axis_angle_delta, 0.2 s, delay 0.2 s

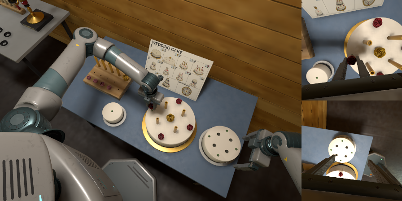R 592 -345 296, -4 14 -99, -97 -26 0, 128. L 523 144 173, 0 0 -100, 26 -97 0, 34. Base. Camera 231 -172 1116, 30 33 -90, 69 -72 -3

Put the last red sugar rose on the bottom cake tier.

right position: 0.0 0.0 0.0
left position: 0.0 0.0 -1.8; rotation: -0.55 -0.80 -0.23 0.1; gripper: 3.0
base: 0.0 0.0 0.0
